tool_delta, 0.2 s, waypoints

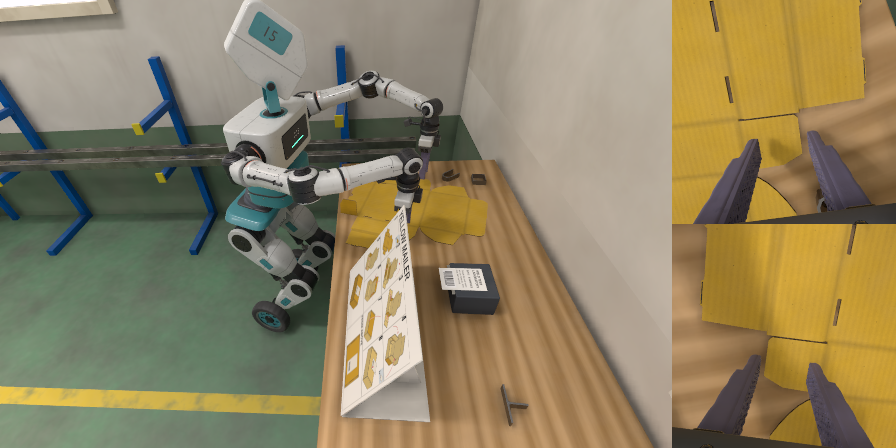R 177 775 871, 2 100 7, 37 -7 93, 50. L 299 776 1188, -3 100 -6, 36 7 93, 51. Base. Camera 820, -4 65 76, 100 7 0

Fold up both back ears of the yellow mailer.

R499500501500499500500 L500500500500499500500 B500500500
